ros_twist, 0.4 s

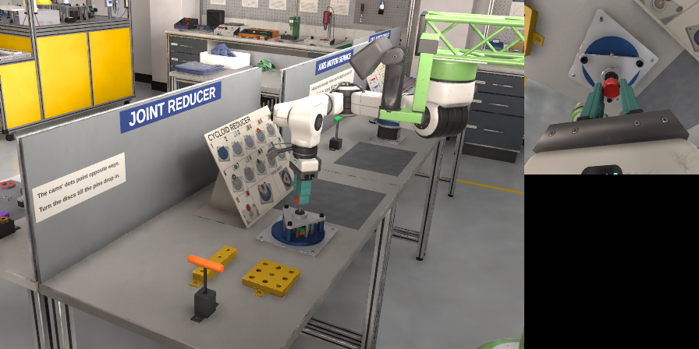R 659 78 973, 0 0 -100, 58 -82 0, 31. Base. Camera 363 1418 1570, 27 -89 -36, -95 -31 4

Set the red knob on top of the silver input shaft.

twist: {linear: {x: 0.000, y: 0.002, z: -0.007}, angular: {x: -0.01, y: 0.00, z: 0.01}}
gripper: {position: 0.000}
cmd_vel: {linear: {x: 0.000, y: 0.000}, angular: {z: 0.000}}
